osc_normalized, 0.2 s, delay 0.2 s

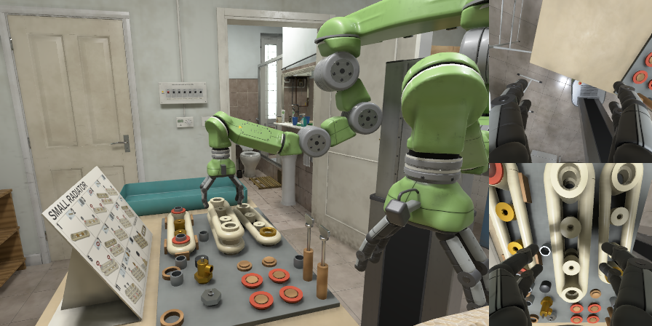R 394 -393 131, 0 0 -100, -94 34 0, 96, tips 19 -56 146, 18 56 146, -18 56 147, -18 -56 146. L 460 253 211, 0 0 -100, 0 -100 0, 126, tips 18 74 147, 18 -74 147, -18 -74 147, -18 74 147. Base. Camera 849 405 458, -55 -81 -21, -82 57 -2

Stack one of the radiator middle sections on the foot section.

[0.003, -0.002, -0.002, 0.000, 0.000, 0.000, -0.53, 0.000, 0.000, 0.000, 0.000, 0.000, 0.000, 0.000, 0.000, 0.000, 0.000, 0.000, 0.000, 0.002, -0.003, 0.000, 0.000, 0.000, 0.000, -1.00, 0.000, 0.000, 0.000, 0.000, 0.000, 0.000, 0.000, 0.000, 0.000, 0.000, 0.000, 0.000, 0.000, 0.000, 0.000]
